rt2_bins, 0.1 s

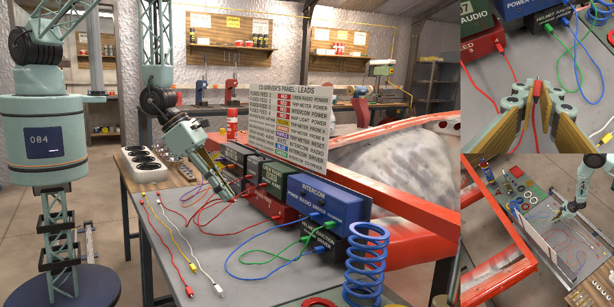R 684 502 151, 39 47 -79, 78 -62 1, 11. Camera 1513 123 483, -88 42 -23, 42 91 1

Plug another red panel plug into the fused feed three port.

0 125 139 131 128 128 143 255
